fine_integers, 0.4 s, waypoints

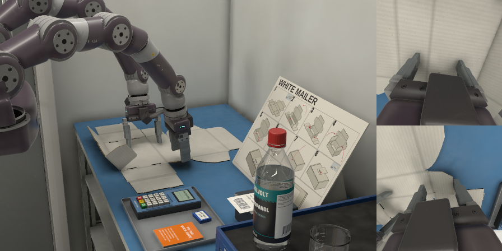R 559 38 826, 13 6 -99, 4 -100 -5, 70. L 493 218 798, 0 -27 -96, -100 0 0, 93. Base. Camera 72 -1364 1494, 32 87 -37, 94 -35 -1
55887,3768,82583,-30798,-487,-2001,7043,49333,21793,79792,20724,-20786,2850,9342,0,0,0

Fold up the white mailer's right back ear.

56046,3406,79973,-30703,-432,-1987,7000,49137,21635,78725,20641,-20759,2921,9400,-2,-6,-2
